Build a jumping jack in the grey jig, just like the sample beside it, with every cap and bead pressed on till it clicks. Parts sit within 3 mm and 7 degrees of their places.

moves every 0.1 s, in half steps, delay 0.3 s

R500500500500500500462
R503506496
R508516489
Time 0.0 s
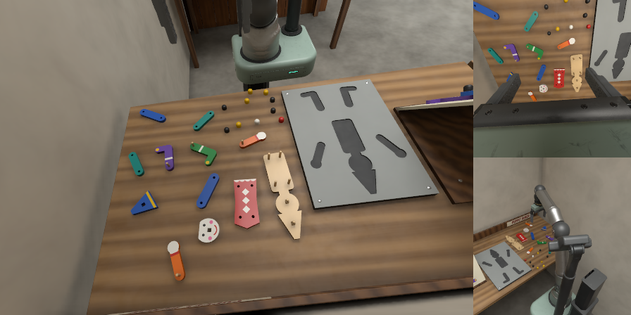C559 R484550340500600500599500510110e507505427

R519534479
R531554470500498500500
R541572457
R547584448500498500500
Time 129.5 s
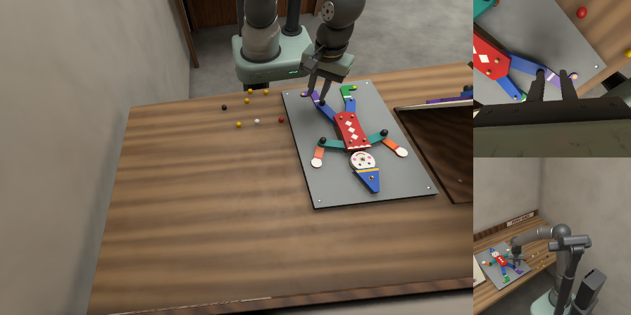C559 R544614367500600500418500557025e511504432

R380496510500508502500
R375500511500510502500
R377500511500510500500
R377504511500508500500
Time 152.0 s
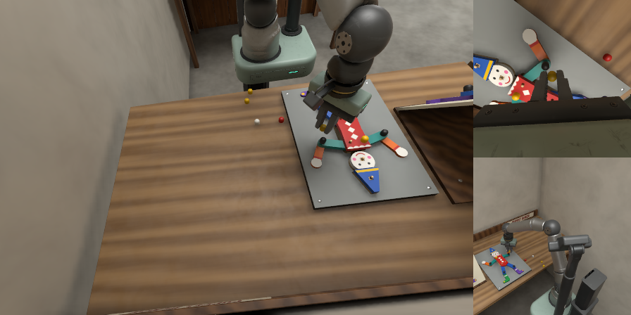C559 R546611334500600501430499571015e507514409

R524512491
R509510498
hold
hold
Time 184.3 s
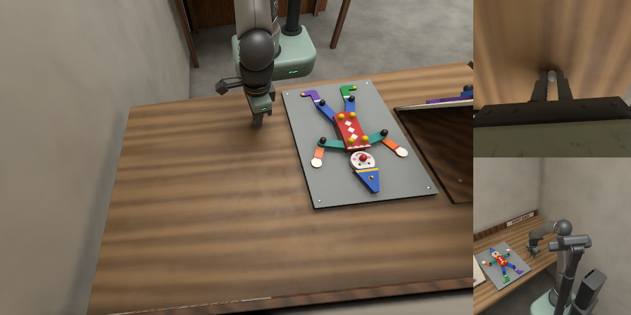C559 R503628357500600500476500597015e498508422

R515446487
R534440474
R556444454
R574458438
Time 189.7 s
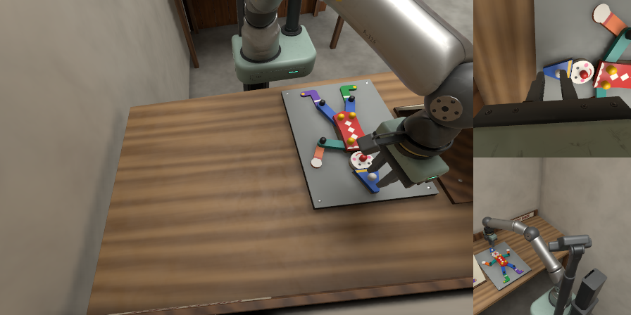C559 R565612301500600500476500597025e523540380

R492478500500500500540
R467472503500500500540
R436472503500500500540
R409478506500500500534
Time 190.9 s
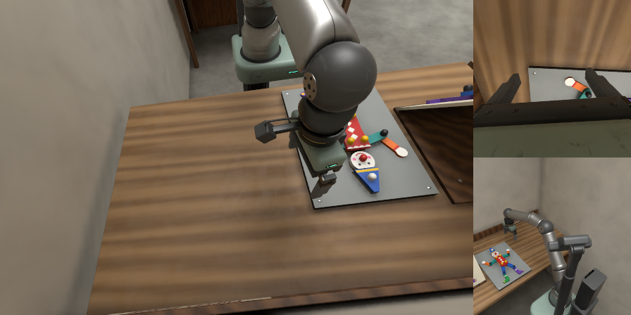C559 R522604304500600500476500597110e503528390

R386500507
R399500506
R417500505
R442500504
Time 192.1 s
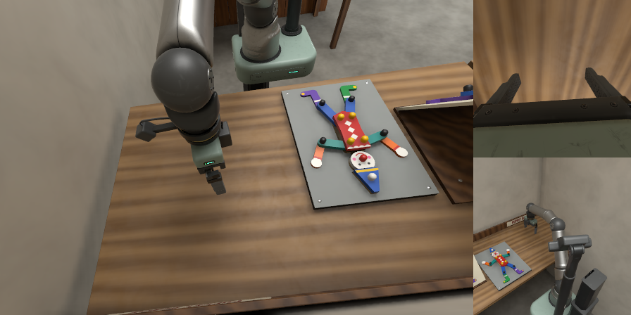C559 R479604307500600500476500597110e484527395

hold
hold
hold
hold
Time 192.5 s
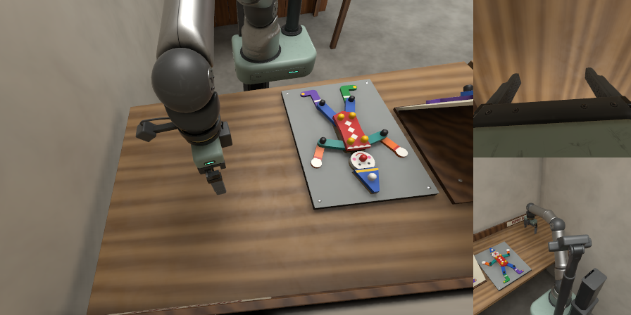C559 R479604307500600500476500597110e484527396

done
